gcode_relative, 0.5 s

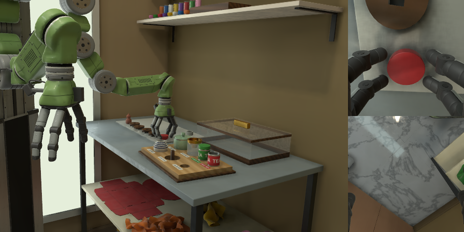R 323 -372 209, 0 0 -100, 0 100 0, 126, tips 18 -74 147, 18 74 147, -18 74 147, -18 -74 147. L 376 476 29, 0 0 -100, 72 69 0, 42, tips 18 29 147, 18 -29 147, -18 -29 146, -18 29 147. Base. Camera 706 -1048 429, -18 96 -19, 98 19 3

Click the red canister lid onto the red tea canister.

T2 G91 G1 X-0.3 Y0.1 Z-0.4 A0.0 B0.0 C0.0 S31.4
T2 M100 (thumb) 0.0 -5.0 0.0
T2 M100 (index) 0.0 5.6 0.0
T2 M100 (middle) 0.0 5.1 -0.1
T2 M100 (ring) 0.0 -5.5 -0.2
